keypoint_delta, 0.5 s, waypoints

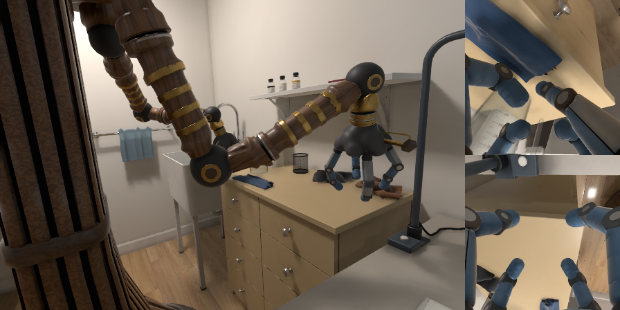R 345 224 631, 12 97 22, -95 5 30, 89, tips 0 -54 179, 54 0 179, 0 54 179, -54 0 179. L -9 271 1190, 31 93 17, -81 36 -46, 15, tips 0 0 179, 34 0 132, 0 -35 132, -34 0 132. Base. Camera 494, -1 18 98, 100 7 0

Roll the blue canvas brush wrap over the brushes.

R500500499501501501501500501t500500500i500500500m500500500r500500500 L565479456457506475452523472t500500500i500500500m500500501r500500500 B500500500
